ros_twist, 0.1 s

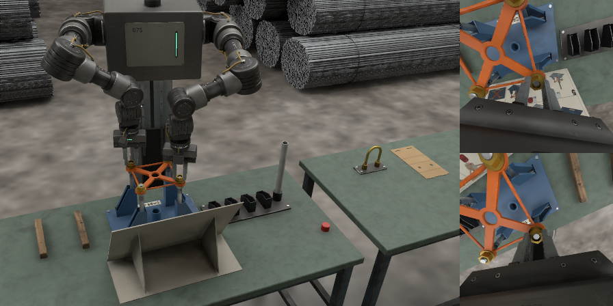R 384 -119 243, 0 0 -100, -7 -100 0, 23. L 496 41 242, 0 0 -100, 28 96 0, 24. Base. Camera 1871 -168 1230, -81 23 -54, 23 97 7

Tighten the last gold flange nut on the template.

right_twist: {linear: {x: 0.000, y: 0.000, z: 0.000}, angular: {x: 0.00, y: 0.00, z: 0.00}}
right_gripper: {position: 0.000}
left_twist: {linear: {x: 0.000, y: 0.000, z: 0.000}, angular: {x: 0.00, y: 0.00, z: 0.00}}
left_gripper: {position: 0.000}
cmd_vel: {linear: {x: 0.000, y: 0.000}, angular: {z: 0.00}}
